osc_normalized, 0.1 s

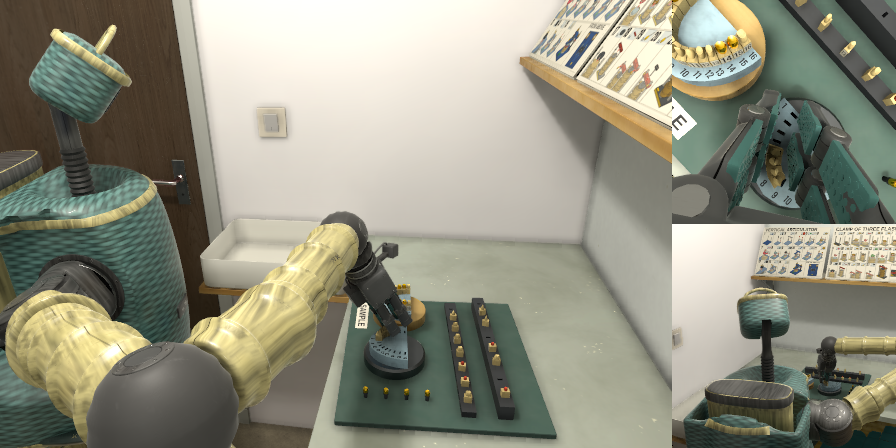R 645 -85 86, 42 21 -89, 44 -90 0, 19. Base. Camera 555 -885 646, -2 91 -40, 100 0 -4

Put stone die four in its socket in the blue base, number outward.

[0.004, 0.004, 0.041, 0.000, 0.000, 0.000, 0.66, 0.000, 0.000, 0.000]
